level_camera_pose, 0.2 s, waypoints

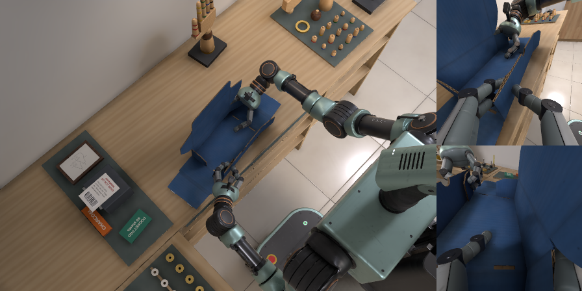R 30 1378 644, -64 41 -65, -76 -23 61, 59, tips 0 -38 145, 12 38 147, -12 38 146. L 29 1360 456, 14 44 89, 94 22 -25, 7, tips 0 12 145, 12 -12 146, -12 -12 145. Base. Camera 1402, -1 93 37, 100 1 0
R507845411436541435424477561059t500500500i500500500m500500500 L507840364514544589594522475007t500500500i500500500m500500500 B500500500

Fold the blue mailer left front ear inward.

R508849410436542436424475560066t500489501i500491499 L506840363514544589594521475007t500501500i500499500m500499500
